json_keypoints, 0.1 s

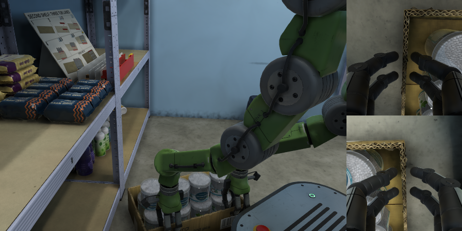R 353 -24 105, 0 0 -100, -96 26 0, 18, tips 18 -17 147, 18 17 147, -18 17 146, -18 -17 146. L 422 228 105, 0 0 -100, 96 -27 0, 17, tips 18 17 146, 18 -16 146, -18 -17 147, -18 17 146. Base. Camera -155 672 817, 73 -57 -39, -61 -80 3
{"right": {"points": [353.3, -23.6, 225.4, 371.3, -28.6, 105.3, 334.5, -18.6, 105.4], "thumb": [18.4, -16.9, 146.7], "index": [18.4, 17.1, 147.0], "middle": [-18.4, 16.7, 146.4], "ring": [-18.4, -17.1, 146.4]}, "left": {"points": [422.1, 227.8, 225.2, 439.8, 222.8, 105.2, 404.1, 232.6, 105.2], "thumb": [18.4, 16.6, 146.4], "index": [18.4, -16.4, 146.2], "middle": [-18.4, -17.0, 146.6], "ring": [-18.4, 16.8, 146.4]}, "base": [0.0, 0.0, 0.000]}

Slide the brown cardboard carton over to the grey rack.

{"right": {"points": [353.4, -23.6, 225.6, 368.4, -27.7, 105.6, 337.8, -19.3, 105.6], "thumb": [18.4, -12.0, 146.7], "index": [18.4, 11.1, 147.0], "middle": [-18.4, 11.7, 146.4], "ring": [-18.4, -13.1, 146.4]}, "left": {"points": [421.9, 227.8, 225.3, 437.3, 223.5, 105.3, 406.4, 232.0, 105.3], "thumb": [18.4, 11.6, 146.4], "index": [18.4, -12.4, 146.2], "middle": [-18.4, -12.0, 146.6], "ring": [-18.4, 11.9, 146.4]}, "base": [-0.1, 0.0, 0.000]}
